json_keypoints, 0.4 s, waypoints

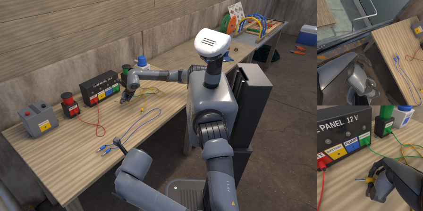R 540 -365 40, 49 31 -82, -5 -92 -38, 2, tips 16 32 107, 25 57 109, 6 45 64, -14 43 56. L 363 265 241, -12 -84 -52, -57 -37 73, 48, tips 17 -2 124, 28 -90 125, 6 -44 75, -13 -40 66. Base. Camera 238 755 898, 3 -79 -61, -100 -4 0
{"right": {"points": [480.7, -401.7, 137.5, 540.1, -354.6, 43.8, 539.0, -374.7, 35.5], "thumb": [15.8, 32.4, 106.6], "index": [24.8, 56.5, 108.7], "middle": [5.6, 45.0, 63.6], "ring": [-13.6, 43.0, 56.1]}, "left": {"points": [377.7, 366.6, 303.3, 344.0, 252.5, 265.8, 382.9, 278.0, 215.6], "thumb": [17.1, -2.2, 123.9], "index": [27.6, -90.4, 124.6], "middle": [5.6, -43.9, 75.3], "ring": [-13.1, -40.0, 66.4]}, "base": [0.0, 0.0, 0.000]}

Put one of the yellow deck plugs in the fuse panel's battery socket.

{"right": {"points": [515.1, -390.3, 134.3, 589.3, -359.6, 44.6, 580.2, -374.1, 34.3], "thumb": [20.8, 48.4, 98.7], "index": [23.8, 40.5, 98.7], "middle": [5.6, 45.0, 63.4], "ring": [-13.4, 42.6, 56.4]}, "left": {"points": [377.9, 366.7, 303.0, 344.0, 252.5, 265.6, 383.0, 278.1, 215.3], "thumb": [17.5, -3.0, 123.6], "index": [27.2, -90.6, 124.6], "middle": [5.6, -43.6, 75.4], "ring": [-13.2, -40.0, 66.1]}}
